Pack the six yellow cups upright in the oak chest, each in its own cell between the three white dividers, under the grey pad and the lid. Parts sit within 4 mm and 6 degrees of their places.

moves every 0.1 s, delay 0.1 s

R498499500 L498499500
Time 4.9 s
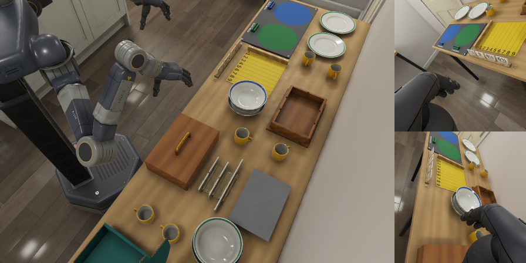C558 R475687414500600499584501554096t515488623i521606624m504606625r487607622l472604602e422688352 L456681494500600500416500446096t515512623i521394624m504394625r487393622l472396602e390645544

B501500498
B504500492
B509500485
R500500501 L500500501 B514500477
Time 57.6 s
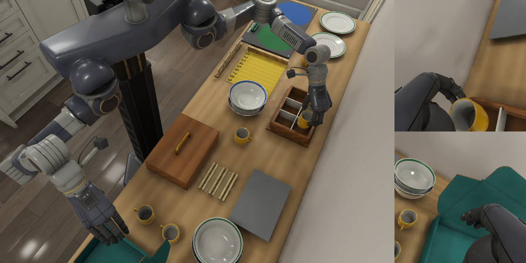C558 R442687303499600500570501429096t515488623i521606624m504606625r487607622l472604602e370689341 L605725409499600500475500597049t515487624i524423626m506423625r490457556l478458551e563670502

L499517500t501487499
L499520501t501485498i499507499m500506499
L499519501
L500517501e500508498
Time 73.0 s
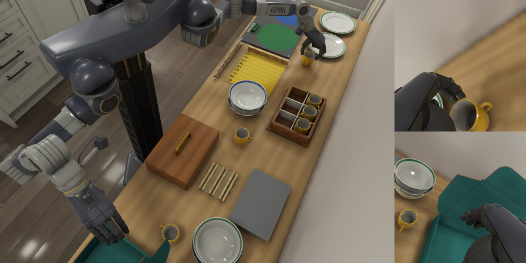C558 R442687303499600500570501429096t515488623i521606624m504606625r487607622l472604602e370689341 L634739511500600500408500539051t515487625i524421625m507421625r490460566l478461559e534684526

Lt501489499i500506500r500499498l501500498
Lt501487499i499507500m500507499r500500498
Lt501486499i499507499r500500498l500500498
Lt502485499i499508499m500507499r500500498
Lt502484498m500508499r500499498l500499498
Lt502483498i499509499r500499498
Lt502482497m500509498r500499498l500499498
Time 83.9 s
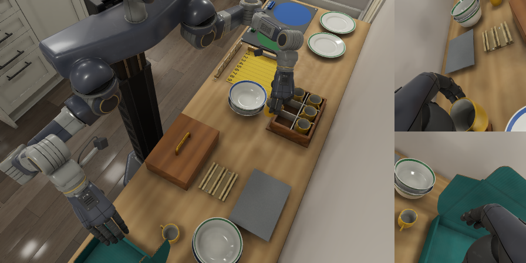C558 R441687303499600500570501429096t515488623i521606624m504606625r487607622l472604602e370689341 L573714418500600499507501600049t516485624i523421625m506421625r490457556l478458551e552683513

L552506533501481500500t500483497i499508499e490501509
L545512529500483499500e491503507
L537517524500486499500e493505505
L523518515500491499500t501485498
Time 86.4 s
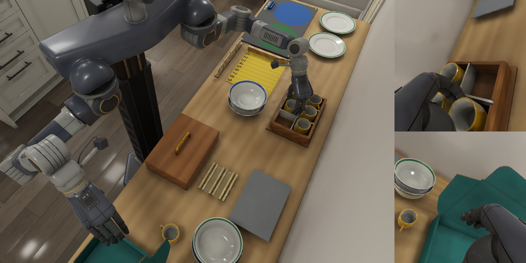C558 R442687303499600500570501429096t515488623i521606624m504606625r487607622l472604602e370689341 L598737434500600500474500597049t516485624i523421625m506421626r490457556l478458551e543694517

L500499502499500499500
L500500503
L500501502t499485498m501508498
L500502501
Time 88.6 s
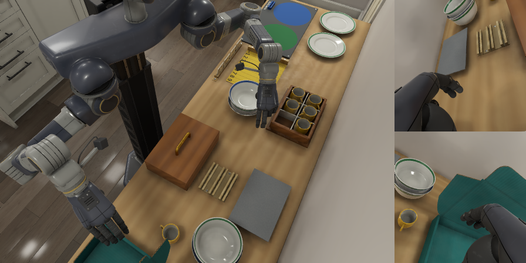C558 R441687303499600500570501429096t515488623i521606624m504606625r487607622l472604602e370689341 L552723406506600499512500599083t515503625i524405625m506405626r490459565l478460558e555687508

L446499461499514499500r500501501l501500501e533498449
L447500459499514498500l501501501e533498439
L448500457499514498500e529496430
L449500456499514498500e521498424
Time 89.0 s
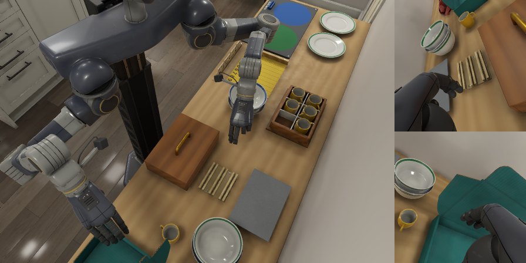C558 R442687302499600500570501429096t515488623i521606624m504606625r487607622l472604602e370689341 L529723388509600497532500595083t515503625i524405625m506405626r490460566l479461560e569685482

L452500454498514498500e511498422
L455500451498515498500e502497423
L457501449498515499500e493498426
L459501448498515499500e486497431
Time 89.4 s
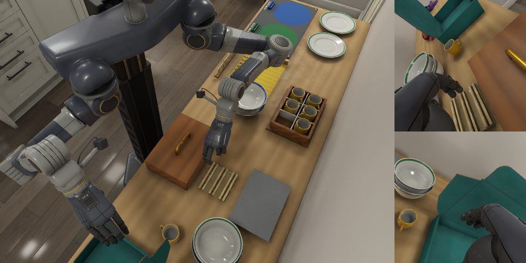C558 R441687302499600500570501429096t515488623i521606624m504606625r487607622l472604602e370689341 L512723369510599494550500587083t515503625i524405625m506404626r490460566l479461560e572684456

L462501447498515498500e479495434
L464501445498515498500e474498440
L467502443498516499500e469499445
L469503442497516499500e464499449
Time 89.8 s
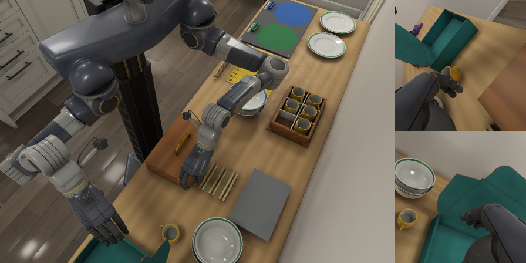C558 R441687302499600500570501429096t515488623i521606624m504606625r487607622l472604602e370689341 L495724345511599491568499573083t515503625i524405625m506404626r490460566l479461560e563682426

L471504441497515499500e459499452
L473505441497515499500
L477506445497514499500
L480508452497512499500
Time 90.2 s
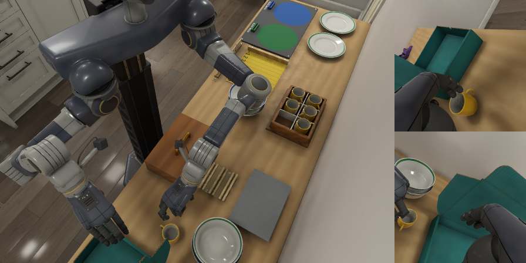C558 R441687302499600500570501429096t515488623i521606624m504606625r487607622l472604602e370689341 L482726319510598486583499556083t515503625i524405625m506404626r490460566l479461560e545681405

L486509466497508500500
L493508480498505500500
L500505491
hold
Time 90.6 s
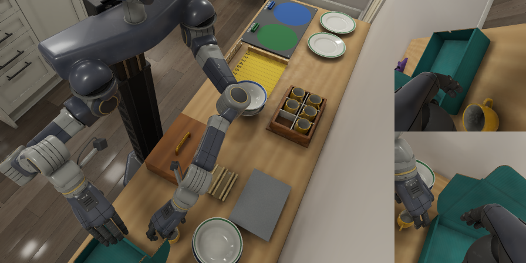C558 R441687302499600500570501429096t515488623i521606624m504606625r487607622l472604602e370689341 L476730305509598483589500546083t515503625i524405625m506404626r490460566l479461560e528682394

L502500501499500500500
hold
L500500502t500497500i500504500m500504500
L500503501t500489500i500512500m500512500
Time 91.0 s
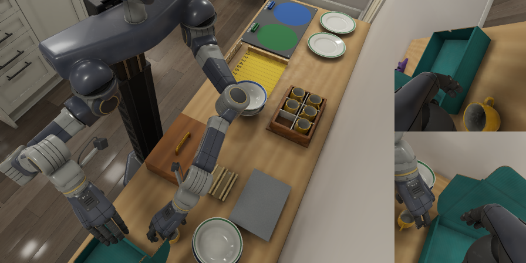C558 R441687302499600500570501429096t515488623i521606624m504606625r487607622l472604602e370689341 L476730305509598482589500546081t515502625i524406625m506405626r490460566l479461560e527683394

L501507501i500512500
L501510501499499500500t500491500i500511500m500512500
L500512501t500491500i500505500m500505500
L500513501t500492500i500505500m500506500e497503500
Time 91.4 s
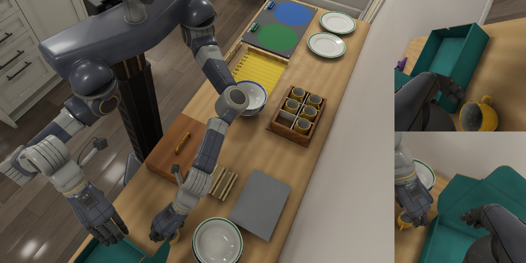C558 R441687302499600500570501429096t515488623i521606624m504606625r487607622l472604602e370689341 L476734304509598481588500547057t515491625i524419626m506419626r490460566l479461560e526684394

L500513501t501492499i499506499m500506498r500500499l500500499
L500510501t500502500i500502500m500502500r499500500l500499500
L500509502t501493499i500503499m500502499r500500499l500500499
L501507502t501490499i500503500m500502500r500499498l500500499
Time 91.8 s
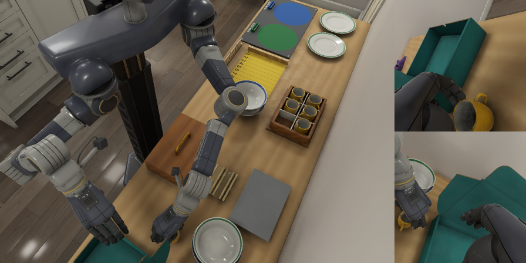C558 R441687303499600500570501429096t515488623i521606624m504606625r487607622l472604602e370689341 L476739304509598481588500547052t515488625i524422625m506422625r490460566l479461559e526686395

Lt501488499i499504500m500505499l500500498
Lt501488499i499505500m500506499r500499498l500499498
Lt501487499i499506500m500507499r500500498l501499498
Lt501486498i499507499r500500498l501500498
Lt501484498m500508499r500500498l500500498
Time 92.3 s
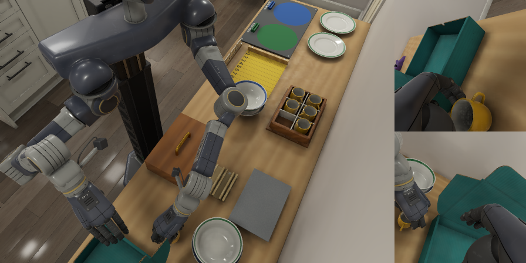C558 R441687302499600500570501429096t515488623i521606624m504606625r487607622l472604602e370689341 L476740304509598481588501547049t515486624i524422625m506422625r490459561l479460555e526686395

Lt501483498i499507499r500499498
Lt501482497i499508499m500509498r500499498l500499498
Lt502481497r500499498
Lt502480497i499509499m500510498r500499498l500499498
L500500502r499499498l500499498
L500492503t501482497m500509498r499499498
L502480505t501483498i499508499r500499498l500500499
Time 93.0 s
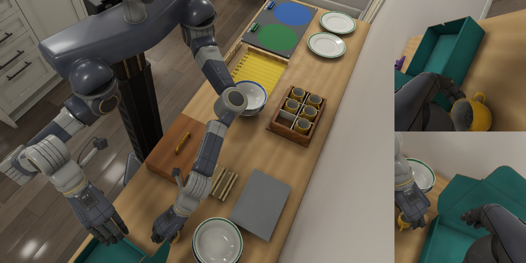C558 R441687302499600500570501429096t515488623i521606624m504606625r487607622l472604602e370689341 L476739304509598481588501547049t515486624i524422625m506422625r490458558l478459552e526686395

L506466514499498500500t501484498m500508498l500500499
L511458527499495500500i499507499e535482512
L517461543500493500500t501485498
L522469554501491500500t501486498m500507498
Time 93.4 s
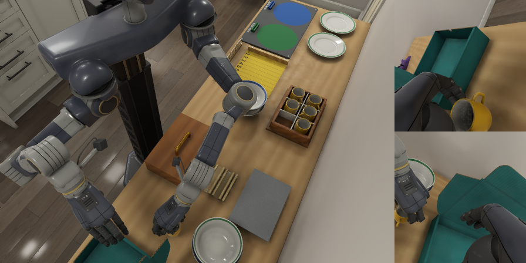C558 R441687302499600500570501429096t515488623i521606624m504606625r487607622l472604602e370689341 L479727310510598481587501550049t515486624i524422625m506422625r490457556l478458551e535682398

L525478559501490500500e547492538
L527484560500489500500i499506499e543492542
L530488559500489500500e539493546
L532490559501489500500t501484498i499507499e534495549
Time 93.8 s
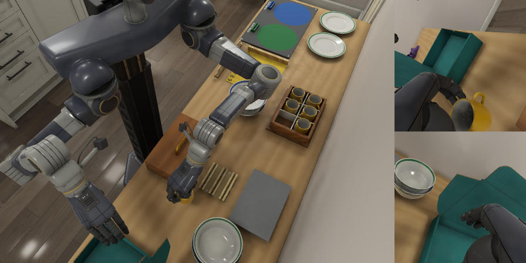C558 R441687302499600500570501429096t515488623i521606624m504606625r487607622l472604602e370689341 L490717334513598482578501562049t515486624i524422625m506422625r490457556l478458551e556677415

L536493558501489500500e530500555
L539495556501489500500t501482497i499508499m500508498e526502561
L541497553501489500500e520503564
L544498551501489500500t501483498e513505568
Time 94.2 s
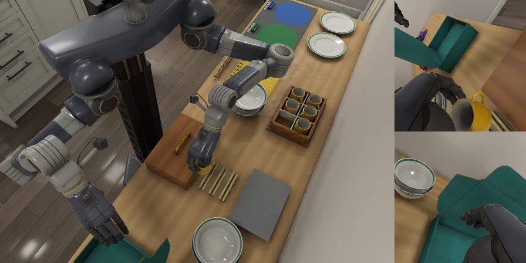C558 R441687302499600500570501429096t515488623i521606624m504606625r487607622l472604602e370689341 L505714359516598484567501574049t515486624i524422625m506422625r490457556l478458551e570677439

L547499549501489500500t500484498e506507573
L550499546500490500500e497508575
L552500543500490500500e489509574
L554501541501490500500e482509568
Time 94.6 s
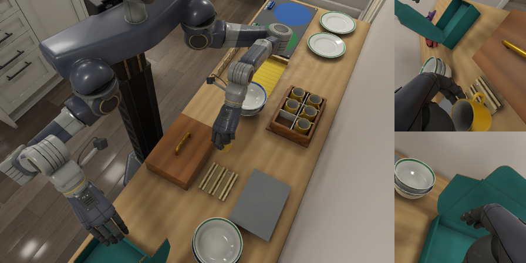C558 R441687302499600500570501429096t515488623i521606624m504606625r487607622l472604602e370689341 L525713380518598487554501584049t515486624i524422625m506422625r490457556l478458551e572680471

L555501539501490500500e477510560
L556502537500490500500e473511551
L557503534500490500500e474510542
L558503533500490500500e477507531
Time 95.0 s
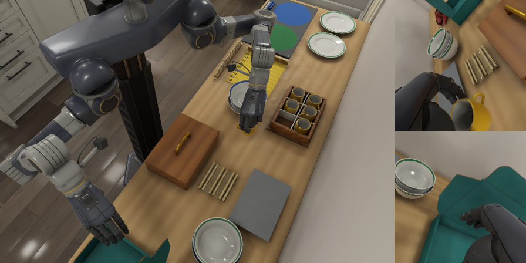C558 R441687303499600500570501429096t515488623i521606624m504606625r487607622l472604602e370689341 L549714397519598490541501591049t514486624i524422625m506422625r490457556l478458551e562685499

L559505532501491499500e482505523
L558507530501491499500e486504516
L553510527500492500500e489505511
L545512524500493500500
